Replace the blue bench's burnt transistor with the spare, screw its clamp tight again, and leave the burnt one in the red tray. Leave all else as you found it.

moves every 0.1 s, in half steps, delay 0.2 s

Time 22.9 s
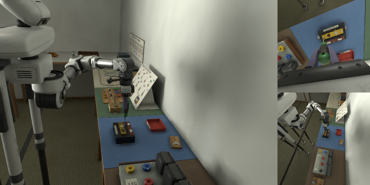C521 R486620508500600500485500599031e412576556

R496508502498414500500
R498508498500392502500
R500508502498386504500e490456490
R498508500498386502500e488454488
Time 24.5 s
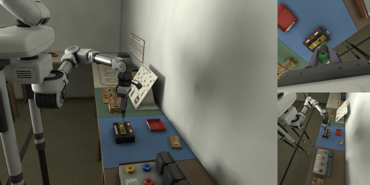C521 R485620507500600500499500400031e408562552

R504508498498388502500e506506502
R504508498498388502500e502500500
R502508498498386500500e500510504
R502508500498386500500e498502502
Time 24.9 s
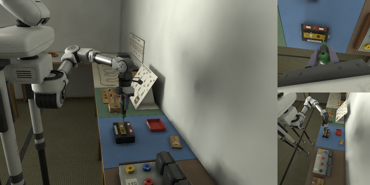C521 R485620507499600500573500431031e408561552

R502508500498386500500e500510504
R502508500498386500500e498502500
R502508502498394500500
R500508502498432500500
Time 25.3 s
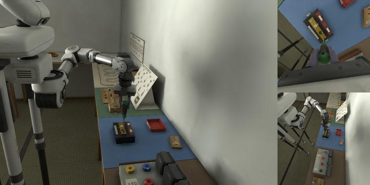C521 R486620507500600500600500507031e408562552

hold
hold
hold
R502502500
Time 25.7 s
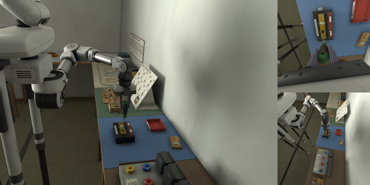C521 R485620507501600500593500536031e407559551

R502496500500506500500
R504494500500544500500
R500494496502586498500
R498498498502608498500
R498500498502612500500e514550516
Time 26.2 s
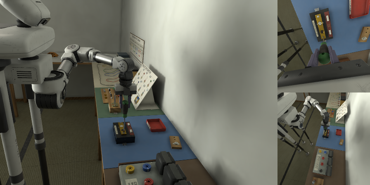C521 R486619507500600500600500505031e408562552

R498500500502612500500
R496500500502612498500
R496500504500612498500
R500500504500612500500
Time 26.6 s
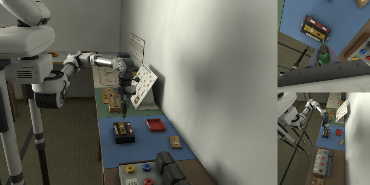C521 R485619507500600500564500423031e410572555

R500500502502612500500e504510502
R498502502502612498500
R496500500502612498500e492492500
R498500504500612498500e496496498
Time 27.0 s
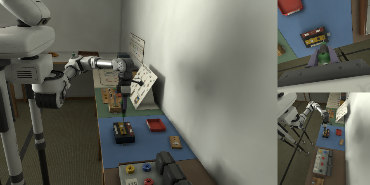C521 R485619507500600500497500400031e411577556

R502498502502612500500e496490500
R502500502502612500500e502500500
R500500502502614498500e500502500
R500500504500614498500e496500500
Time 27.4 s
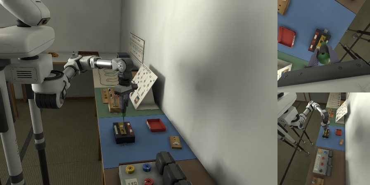C521 R485619508500600500425500434031e411575556

R504500504500612500500
R504500502502612500500e500494500
R502500500502612498500e500492498
R500498500502612498500e502502500
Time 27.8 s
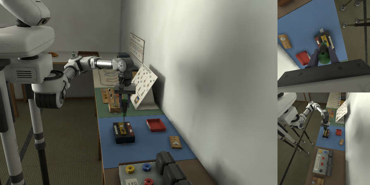C521 R485619508500600499401500511031e411576556

R500500498502614498500e502502500
R502500498502614498500
R504500498502612500500e502494500
R504500498502604500500e502494500
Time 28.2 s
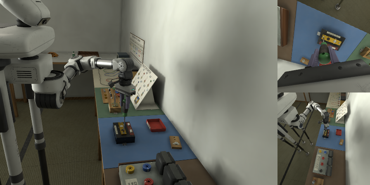C521 R486619508500600500441500581031e411577556

R502504498502566500500
R500508498500518500500
R500508500500460500500
R498504502500412500500e484468496
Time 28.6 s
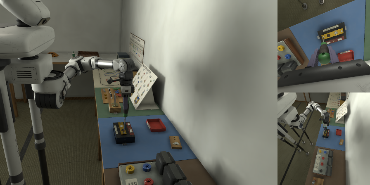C521 R486620508500600500485500599031e412577556

R496504504498390500500
R496504504498386500500
R498504500500386502500e492470494
R498504498500386502500
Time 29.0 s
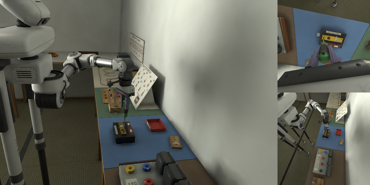C521 R485620508501600499424501565031e409570555

R498504502498386502500
R498504500498384502500
R498504500498384502500e496484494
R498504496500386502500e500490496
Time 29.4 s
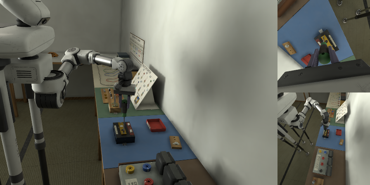C521 R485620508501600499401500489031e407563553

R498504498498386502500e502506502
R500504496498386502500e502508504
R500504496498384502500e504510504
R502504496498384502500
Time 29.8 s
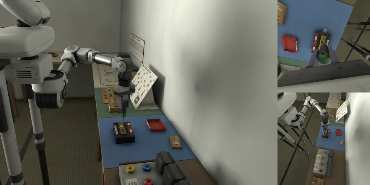C521 R485620508500600500441500420031e407562552

R500504496498386500500e500500500
R500504496498386500500e500510504
R502504500496386500500e502514504
R502504498496384500500e500496498
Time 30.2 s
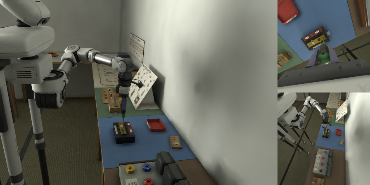C521 R485620507500600501519501402031e408562552

R502504496498384500500e502502500
R504504498498386500500e502496498
R504504502496386500500e498496498
R504504502496386500500e502508502
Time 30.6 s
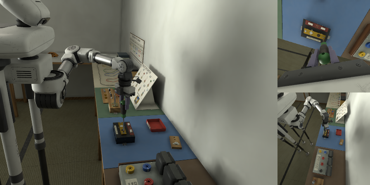C521 R485620507500600501585500447031e408561552

R504504500498384500500e502504500
R504504502498392500500
R504504500500432500500
R500504500500472498500
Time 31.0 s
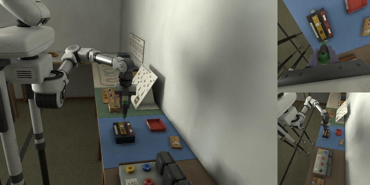C521 R486620507500600500597501525031e408560551

hold
hold
R504500500500500500500
R504496500500508500500
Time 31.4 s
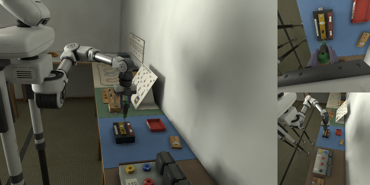C521 R486620507500600500593500537031e407558551

R500494500500546498500
R498496500500586496500
R498498498502606498500e509550518
R498500498502612498500
